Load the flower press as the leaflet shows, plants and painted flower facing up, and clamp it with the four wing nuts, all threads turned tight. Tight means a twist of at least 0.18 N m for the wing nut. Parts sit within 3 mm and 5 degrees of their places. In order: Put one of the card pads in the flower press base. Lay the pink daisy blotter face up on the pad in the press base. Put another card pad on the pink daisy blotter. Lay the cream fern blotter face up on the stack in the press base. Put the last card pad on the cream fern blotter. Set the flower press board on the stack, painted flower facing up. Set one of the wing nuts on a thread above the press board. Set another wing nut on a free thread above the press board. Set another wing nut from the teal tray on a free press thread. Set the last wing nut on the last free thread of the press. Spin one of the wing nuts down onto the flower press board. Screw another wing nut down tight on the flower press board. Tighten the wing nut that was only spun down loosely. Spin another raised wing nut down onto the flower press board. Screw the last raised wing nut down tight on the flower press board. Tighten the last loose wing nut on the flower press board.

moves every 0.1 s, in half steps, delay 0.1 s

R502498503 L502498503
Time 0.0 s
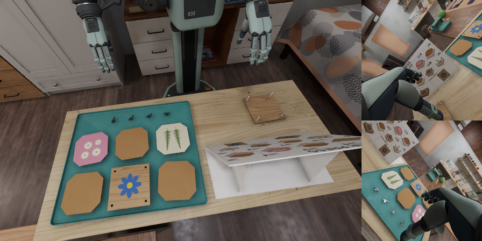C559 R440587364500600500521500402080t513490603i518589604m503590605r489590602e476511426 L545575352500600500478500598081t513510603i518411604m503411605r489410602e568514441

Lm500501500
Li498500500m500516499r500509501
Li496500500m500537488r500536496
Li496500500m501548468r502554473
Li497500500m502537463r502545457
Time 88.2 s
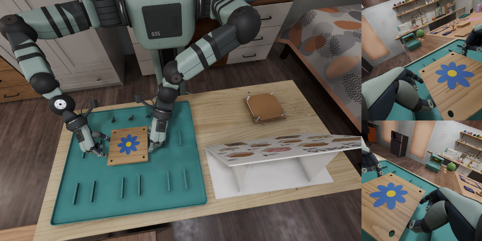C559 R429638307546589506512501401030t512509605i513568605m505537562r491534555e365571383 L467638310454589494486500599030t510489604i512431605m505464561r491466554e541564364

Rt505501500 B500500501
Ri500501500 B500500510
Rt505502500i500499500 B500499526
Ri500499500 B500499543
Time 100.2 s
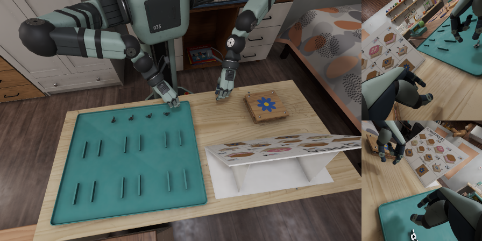C559 R487636354520598508560494420010t513523605i513555606m505537563r492534555e404562355 L532636362480598498501502600011t513477604i513445605m505463562r492466556e587555434

R398498481494480512500 L402500483500508490500
R400500482493482511500 L402500483500508490500
R401500481493482511500 L404500484500508487500
R401500481493480511500 L404498484500508487500e404488433
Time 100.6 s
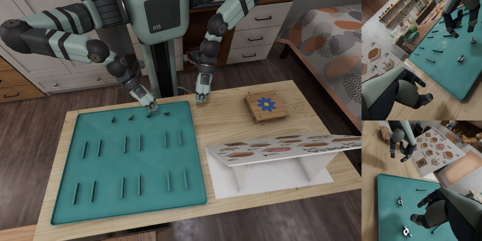C559 R464636350511599505571496430010t513523605i513555606m505537563r492534555e378568368 L510636358489599499508502600011t513477604i513445605m505463562r492466556e570550415

R401502481493480511500 L405500483501508489500
R404506484493482511500 L408508483500508490500
R412514485493484511500 L415516486500506490500
R441534490496488508500 L443532492499504493500
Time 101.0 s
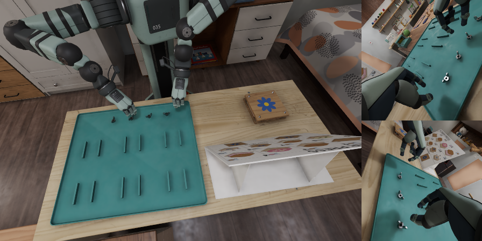C559 R442637345503600501581498441010t513523605i513555606m505537563r492534555e361577386 L489637354498600500514500599011t513477604i513445605m505463562r492466556e547548402

R471546495498494504500 L472544497
R492532499 L494532499
hold
hold
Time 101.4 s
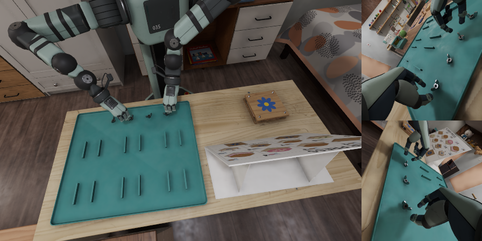C559 R436644344501600500583500444010t513523605i513555606m505537563r492534555e358581392 L483644352500600500515500599011t513477604i513445605m505463562r492466556e537553397

hold
hold
hold
R504498502 L504500502
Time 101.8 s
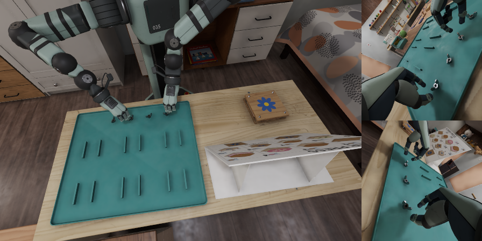C559 R436644344501600500583499444010t513523605i513555606m505537563r492534555e358581392 L483644353500600500515500599011t513477604i513445605m505463562r492466556e537553397

R507498502 L507500502
hold
hold
hold
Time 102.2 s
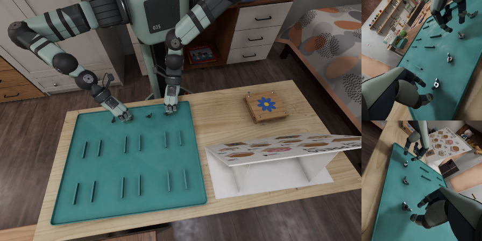C559 R437644344501600500583500444010t513523605i513555606m505537563r492534555e358580391 L484644352500600500515500599011t513477604i513445605m505463562r492466556e537553397

R507510505500498503500 L494512499
R513522507 L491522495500502500500
R511526504 L495524497
R505522503 L498520501500500500500
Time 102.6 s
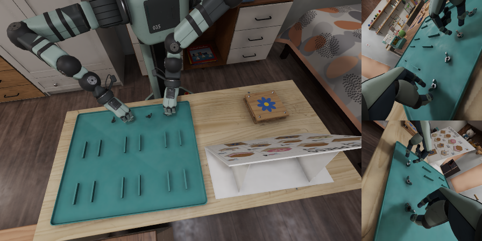C559 R438648344499600500584501445010t513523605i513555606m505537563r492534555e359580389 L483648351500600500516500599011t513477604i513445605m505463562r492466556e536555396

R501510504 L500512503
hold
hold
hold
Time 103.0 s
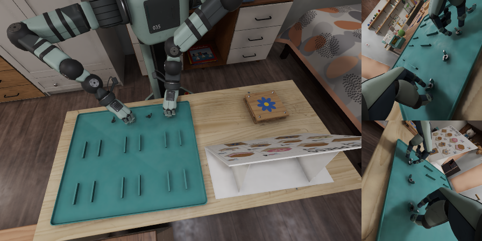C559 R438650345500600500583500445010t513523605i513555606m505537563r492534555e360580389 L483650351500600500516500599011t513477604i513445605m505463562r492466556e535557395

Rt500503500i500497500 Lt500499500
Rt500506500i500494500 Lt500496500i500503500
Rt500506500
Rt500506500i501494500 Lt500496500i500504500
Rt500506500i501494500 Lt499497500i500504500
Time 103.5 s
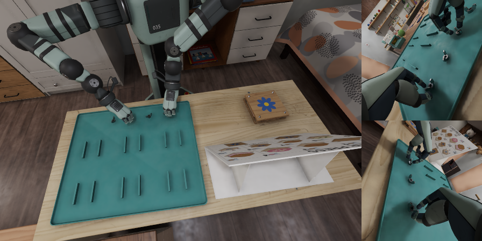C559 R438650345500600500583500445003t513528605i513550606m505537563r492534555e360580389 L483650351500600500516500599006t513474604i513447605m505463562r492466556e535557395

Rt500506500i501494500 Lt499497500i500504500
Rt500506499i501494499 Lt500497500i501504500
Rt500503499i500496499 Lt500496500i500504500
Rt501506497i501493497m500500499r500500499 Li500504500
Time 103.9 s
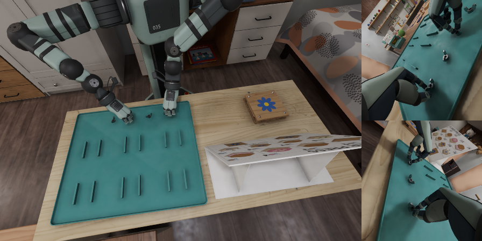C559 R438650345500600500583500445000t513533605i514545606m505537563r492534555e360580389 L483650351500600500516500599001t512471604i513451605m505463562r492466556e535557395

Rt501510496i502489496m500500497r500500497 Lt500496500i500504500
Rt501512495i502488495 Lt500496500i500504500
Rm500500497 Lt500496500i500502500
Rt501511496m500500497r500500498 Lt501497499i501504499
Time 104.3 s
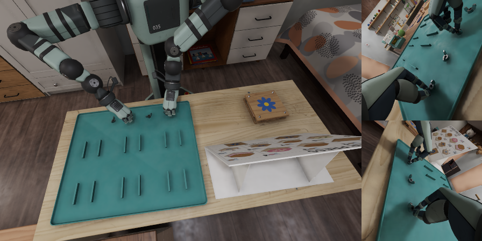C559 R438650345500600500583500445000t512534604i514544605m505537560r492534553e360580389 L483650351500600500516500599000t512467605i514454606m505463562r492466556e535557395

Rr500500498 Lt501494497i501508496m500500498r500500498
Rm500500497r500500498 Lt501490496i502512495m500500497
R501492502 L501492502i502510496r500500497
R501484502t502511496m500500497r500500498 L501484502t502489496m500500497e504496502
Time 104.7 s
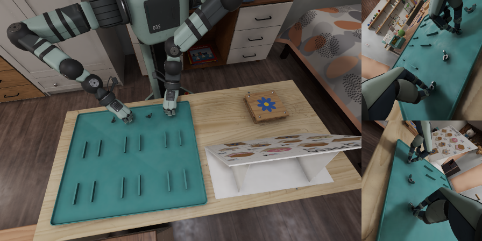C559 R438650345500600500583501445000t512534604i514544605m505537557r492534551e360580389 L483650351500600500516500599000t512467604i514456605m505463560r492466554e535557395

R501470502 L501472504r500500498e507488505
R501460502 L501462504i501510496m500500497r500500498e505478509
R501456504m500501498r500501498 L501454502e503474510
R502458503 L501458502m500500497r500500498
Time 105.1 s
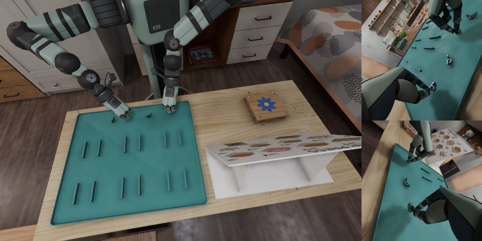C559 R438644344500600500583500445000t512534604i514544605m505537554r492534549e359580389 L483645352500600500516500599000t512466604i514456605m505463558r492466552e536553396

R501472502 L501474502
Lm500500498r500500498
R501498502r500501499 L500498503
L500498503m500499498r500499498
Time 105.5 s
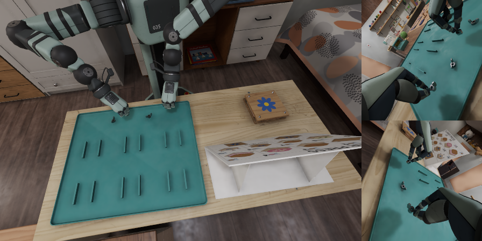C559 R438639345499600500583500445000t512534604i514544605m505538553r492535548e359579390 L483639351500600500516500599000t512466604i514456605m506463555r492466549e537550398

hold
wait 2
R501498504 Lr500499499
hold
hold
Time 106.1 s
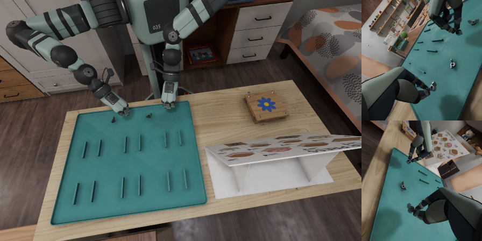C559 R438639345499600500583501445000t512534604i514544605m505538553r492536547e359579390 L483639352500600500516500599000t512466604i514456605m506462553r492465548e537550398

hold
R501482502 L501484502
R502468503 L501468502
R502462503 L501462504
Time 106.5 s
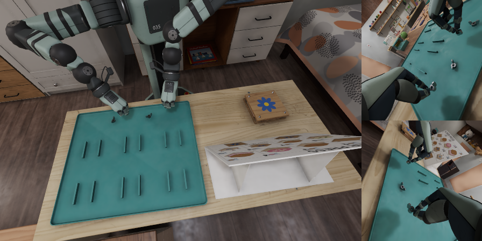C559 R438636345499600500583500445000t512534604i514544605m505538553r492536547e359579390 L483637351500600500516500599000t512466604i514456605m506462553r492464547e537549398

R502464503 L501466504
R502478503 L501480502
hold
L501498502
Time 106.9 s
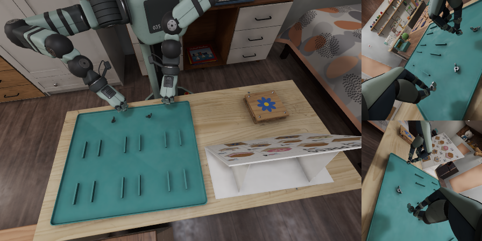C559 R439631345499600500583501445000t512534604i514544605m505538553r492536547e359578389 L483631352500600500516500599000t512466604i514456605m506462553r492464547e538545401

hold
R500498503
Lt503490497
hold
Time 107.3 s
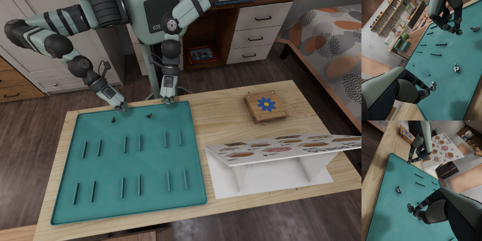C559 R438631345499600500583501445000t512534604i514544605m505538553r492536547e359578389 L483631352500600500516500599000t512466604i514456605m506462553r492464547e538545401

hold
B503503505
B512511519
B523521535
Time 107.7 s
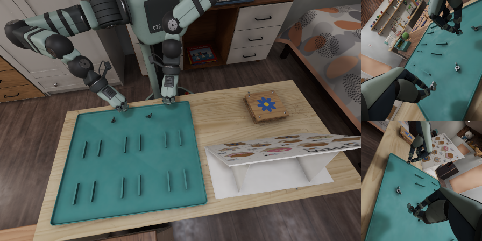C559 R440631344500600500584500446000t512534604i514544605m505538553r492536547e360578389 L485631351501600500514500599000t512466604i514456605m506462553r492464547e539545401

B528527544
B526525540
B517516526
hold
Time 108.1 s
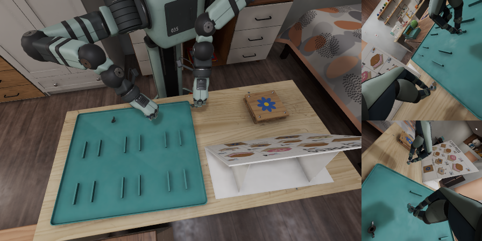C559 R472631335498600500590502456000t512534604i514544605m505538553r492536547e384577370 L515632347499600501502499600000t512466604i514456605m506462553r492464547e559545404

hold
hold
hold
Rt503511496r500501500
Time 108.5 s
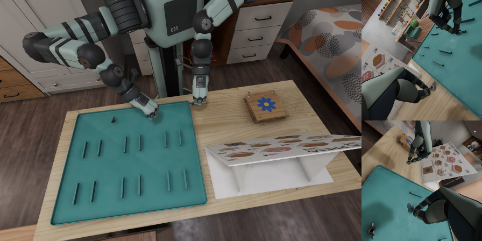C559 R469631336500600500590500457000t512534604i514544605m505538553r492536547e386578369 L512631349501600500502500600000t512466604i514456605m506462553r492464547e561544404

hold
hold
hold
hold
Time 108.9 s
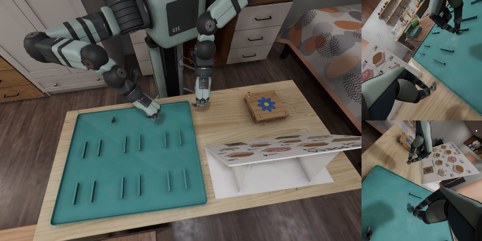C559 R471631335499600500590501457000t513534604i514544605m505538553r492537547e386578369 L514631348500600500502500600000t512466604i514456605m506462553r492464547e561545404

hold
R535500503502504499500 L531500501498502501500
R568500505502508496500 L561500500498504501500
R589500506502512496500 L582500501498506501500
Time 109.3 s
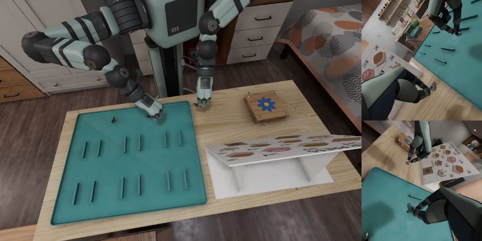C559 R475631336500600501589500455000t513534604i514544605m505538553r492537547e388576367 L517631348500600500503500600000t512466604i514456605m506462553r492464547e564545405

R600500508501514494500 L592500501497508502500
R603498508502514493500 L594498500497508502500
R601498509502514493500 L594498500497508500500
R601500509502514493500e608474450 L592498501497508500500e566520548
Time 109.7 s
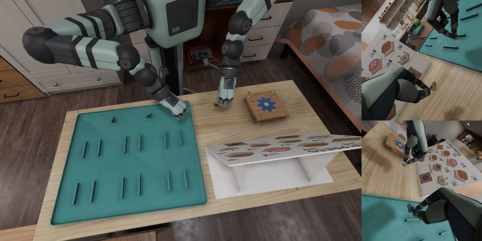C559 R497631337504600502584498446000t513534604i514544605m505538553r492537547e405565352 L538631347499600498509502600000t512466604i514456605m506462553r492464547e580546414

R603500508502514493500e612482458 L594500500497506502500
R603500508502514493500 L594502500497506502500
R603500508502514493500 L594500500496508501500
R601500509502514493500 L592498501497508500500
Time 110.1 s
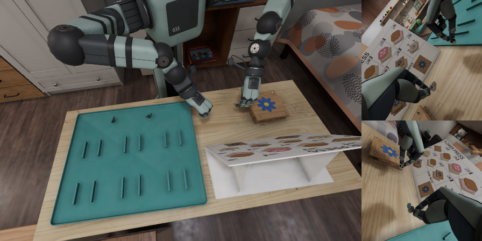C559 R520632338509599504578495437000t513533604i514544605m505538553r492537547e430560342 L559632347498600496514504599000t512466604i514456605m506462553r492464547e593550425

R601498509502514493500 L594498500498506501500
R600500508501514494500e605506504 L593498498497506502500
R602500506501514494500 L593500498496508501500
R600500508502514493500 L591500499497508500500
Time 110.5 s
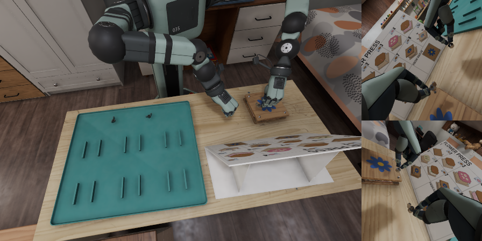C559 R544632339514599505570493429000t513533604i514544605m505538553r492537547e455559341 L580632346496600494519507598000t512466604i514456605m506462553r492464547e600554434

R600500508502514493500 L593498498497506500500
R597500507502512493500 L590500498496506501500
R592502507501512492500 L584504500497506500500
R568514505501510494500e565532528 L563512499498506501500
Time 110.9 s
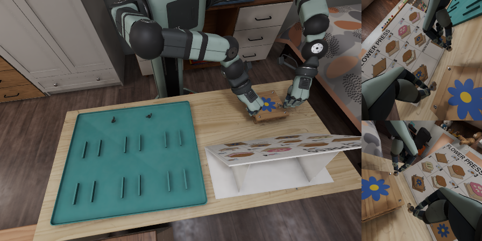C559 R567633340519598505562492422000t513533604i514544605m505538553r492537547e477561347 L601632345495600492525509596000t512466604i514456605m506462553r492464547e603557437

R542522502500506497500 L538518500
R517516499 L514512499
L500500500499500498500
R494498502499500498500 L496496501
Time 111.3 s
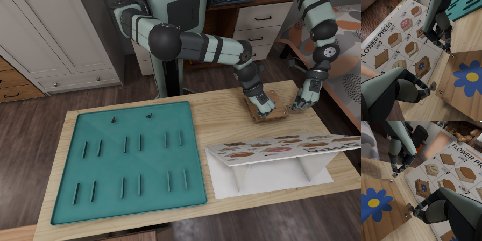C559 R576637340521598505559491420000t513533604i514544605m505538553r492537547e487566352 L609636345495600492527510596000t512466604i514456605m506462553r492464547e604561436

Lt504490496
R498498501
hold
hold
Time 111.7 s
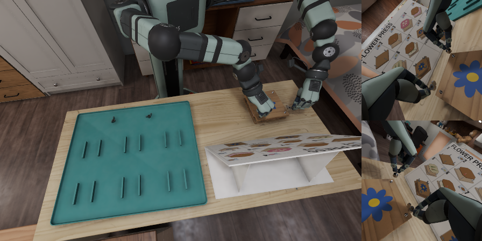C559 R575636341521598504559491420000t513533604i514544605m505538553r492537547e487566352 L609635345495599491527510596000t514466604i514456605m506462553r492464547e604561436

hold
hold
hold
R493498498 L496496501
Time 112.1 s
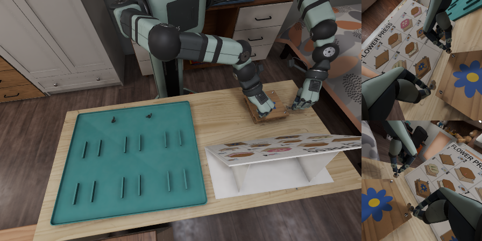C559 R575636341521598504559491420000t513533604i514544605m505538553r492537547e487566352 L609635345495599491527510596000t514466604i514456605m506462553r492464547e604561436

L493496501
hold
Lt501490496
hold
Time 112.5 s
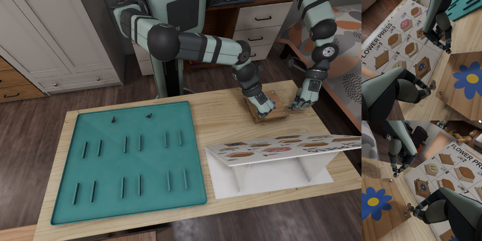C559 R575636340521598504559491420000t513533604i514544605m505538553r492537547e486566351 L608635345495599491527510596000t514466604i514456605m506462553r492464547e603561436

hold
L500502503
R496502501 L498504504500500497500
R496504501502500499500 L499506506499500496500
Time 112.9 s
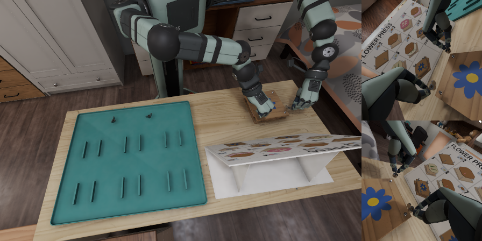C559 R575636340521598504559491420000t513533604i514544605m505538553r492537547e486566351 L608636345495600491527510596000t513466604i514456605m506462553r492464547e604561436

L498506504499500496500
R497500502 L498504504
L497500502499500498500
hold
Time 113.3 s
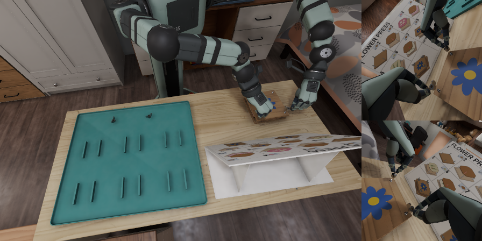C559 R575637340522597505559491420000t513533604i514544605m505538553r492537547e486566351 L608637346498600491527509596000t513466604i514456605m506462553r492464547e604561436

hold
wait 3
R497506500500500497500 L498506501
R497514500 L498514501500500503500
R496514501502500499500 L498514501
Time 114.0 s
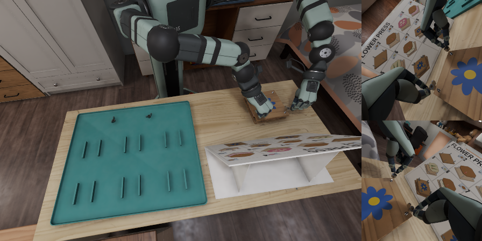C559 R575638340522597505559491420000t513533604i514544605m505538553r492537547e486567351 L609638346498600490527510596000t513466604i514456605m506462553r492464547e604562436

R496508501 L498508501
R497504500 L498504501
R498504501 L496504501
R497506502 L496506501
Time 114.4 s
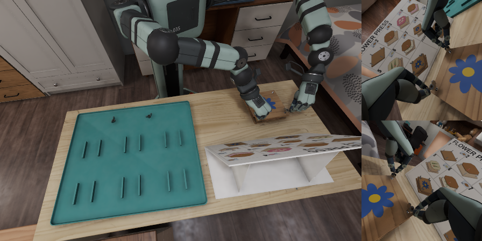C559 R575640340523597506559491419000t513533604i514544605m505538553r492537547e486568350 L609640345496599490527510596000t513466604i514456605m506462553r492464547e604564436

R498506501 L497506502e502516496
R497506500 L498506501
R496506501 L498504501
R496504501
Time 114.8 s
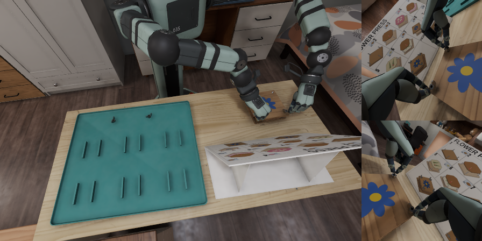C559 R575642340523597506559491420000t513533604i514544605m505538553r492537547e486569350 L609642346496599490527510596000t513466604i514456605m506462553r492464547e605566436

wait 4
R497502500t501505498i501494498 Lt501495498i501505498
R497500500t500501500i500499500 L497500500t500499500i500501500
Rt500499500i500501500 L497498500t500501500i500499500
R496498501 L498496501
R497490502t500499500i500501500 L498490501t500501500i500499500
